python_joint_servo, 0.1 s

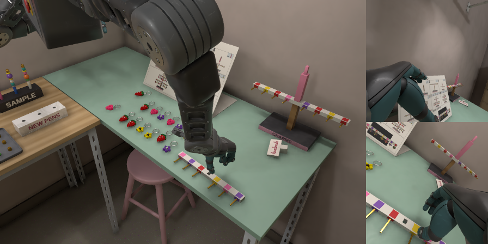R joints 16 97 -86 119 -52 -22 128, 260 -439 71, 3 -1 -100, 98 22 2, 38, tips 15 21 124, 24 73 125, 6 73 126, -10 40 66. L joints -52 4 40 140 109 -69 -29, 242 254 311, 15 -84 -52, -92 7 -38, 96, tips 15 12 123, 21 -106 124, 4 -106 125, -13 -107 122. Torso joints 496. Base. Camera -165 -914 724, 42 67 -61, 85 -53 0
right.servo_j([0.283, 1.701, -1.498, 2.074, -0.909, -0.388, 2.229])
right.gripper.move(0.038)
right.move_thumb(0.015, 0.021, 0.124)
right.move_index(0.024, 0.073, 0.125)
right.move_middle(0.006, 0.073, 0.126)
right.move_ring(-0.010, 0.040, 0.066)
left.servo_j([-0.916, 0.072, 0.695, 2.444, 1.906, -1.208, -0.504])
left.gripper.move(0.096)
left.move_thumb(0.015, 0.012, 0.123)
left.move_index(0.021, -0.106, 0.124)
left.move_middle(0.004, -0.106, 0.125)
left.move_ring(-0.013, -0.107, 0.122)
torso.move(0.496)
base.move(0.000, 0.000, 0.000)

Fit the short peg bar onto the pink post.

right.servo_j([0.282, 1.695, -1.503, 2.061, -0.921, -0.372, 2.249])
